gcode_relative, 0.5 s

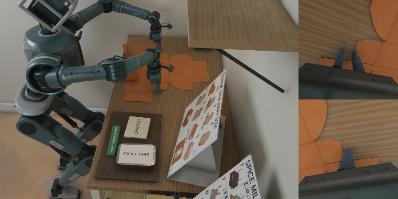R 538 -59 19, 17 -1 -98, -9 -100 -1, 0. L 575 359 18, 18 -1 -98, -9 -100 0, 23. Base. Camera 423 -1293 968, 4 77 -63, 100 -5 1

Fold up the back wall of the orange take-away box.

T1 G91 G1 X0.2 Y0.0 Z-4.9 A0.0 B0.0 C0.0 S0.1
T2 G91 G1 X-0.7 Y0.4 Z-4.8 A0.0 B0.0 C0.0 S0.4
